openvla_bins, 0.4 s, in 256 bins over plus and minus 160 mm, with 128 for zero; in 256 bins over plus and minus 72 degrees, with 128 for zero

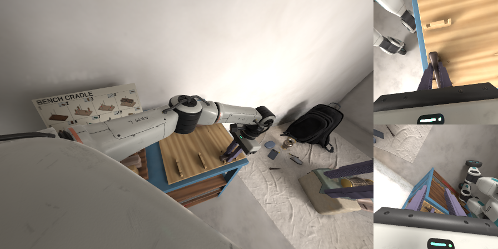R 448 183 385, -21 54 81, -58 60 -55, 56. L 200 159 609, -27 72 64, -30 -69 66, 18. Base. Head 31 47. Camera 582, 0 -68 -74

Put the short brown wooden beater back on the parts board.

128 128 128 128 128 128 111 128 128 128 128 128 128 64 128 128 128 128 128
